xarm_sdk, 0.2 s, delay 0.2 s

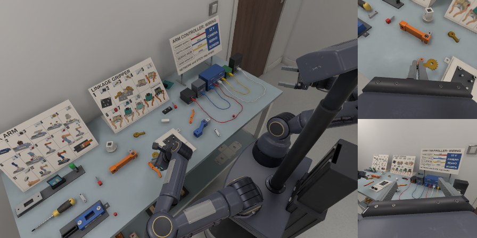R 172 -421 298, 97 24 -7, 24 -97 7, 110. L 490 255 89, 66 21 -72, 31 -95 0, 4. Base. Camera 37 556 1007, 43 -49 -76, -80 -60 -6
right.set_servo_cartesian([171.8, -420.7, 298.0, 136.2, -84.4, 57.8])
right.set_gripper_position(850)
left.set_servo_cartesian([489.6, 255.2, 89.4, 179.6, -43.9, 18.3])
left.set_gripper_position(33)
base.move(0.0, 0.0, 0.0)

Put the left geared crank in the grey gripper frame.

right.set_servo_cartesian([171.9, -420.9, 297.8, 136.0, -84.5, 58.0])
left.set_servo_cartesian([510.6, 162.5, 84.6, 179.9, -43.9, 11.6])
left.set_gripper_position(0)
